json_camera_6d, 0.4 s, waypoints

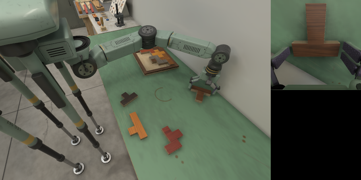R 396 -1 764, 2 66 75, -89 -32 31, 120. Base. Camera 598, -2 -66 -75
{"arm": {"position": [0.396, -0.001, 0.764], "rotation": [-0.446, 0.678, -0.584, -0.895, -0.324, 0.308], "gripper": 0.120}, "base": [0.000, 0.000, 0.000]}

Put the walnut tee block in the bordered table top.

{"arm": {"position": [0.396, -0.001, 0.764], "rotation": [-0.446, 0.678, -0.584, -0.895, -0.323, 0.308], "gripper": 0.080}, "base": [0.000, 0.000, 0.000]}
